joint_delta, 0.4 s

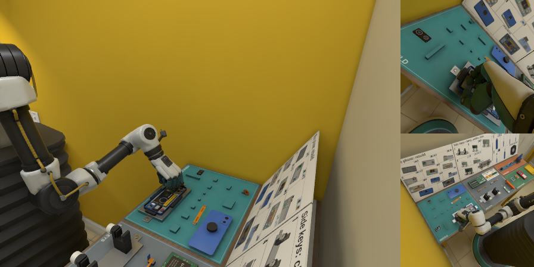R joints -1 9 107 -20 -98 74, 360 -356 15, -2 12 -99, 23 -97 -12, 2, tips 17 34 106, 19 58 105, 6 43 74, -10 40 66, -22 39 60. Torso joints 428. Base. Camera -161 -843 521, 77 52 -37, 56 -83 1

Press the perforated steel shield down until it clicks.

R500500503508493499501t500500500i499502503m500500501r499500500l500500501 B500500500
